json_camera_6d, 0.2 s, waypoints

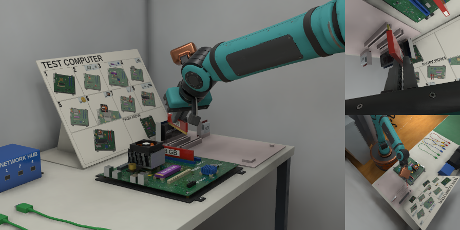R 13 7 1297, -27 50 82, -93 9 -36, 5. Camera 388, -1 -98 -22
{"arm": {"position": [0.013, 0.007, 1.297], "rotation": [0.252, 0.859, -0.445, -0.930, 0.088, -0.357], "gripper": 0.005}}

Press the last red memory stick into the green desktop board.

{"arm": {"position": [0.013, 0.020, 1.280], "rotation": [0.371, 0.845, -0.385, -0.838, 0.126, -0.531], "gripper": 0.000}}
